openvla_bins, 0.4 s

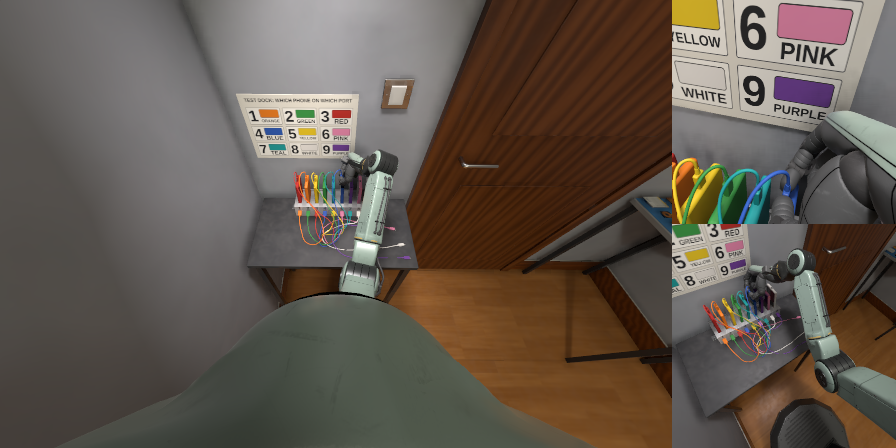R 18 -180 887, -50 44 74, 9 -83 56, 0, tips 23 42 129, 24 69 131, 8 54 76, -14 52 67. Base. Camera 1573, 0 -58 -82

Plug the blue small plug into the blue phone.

133 130 133 131 127 126 0 128 128 128 128 128 128 128 128 128 128 128 128 128 128 128
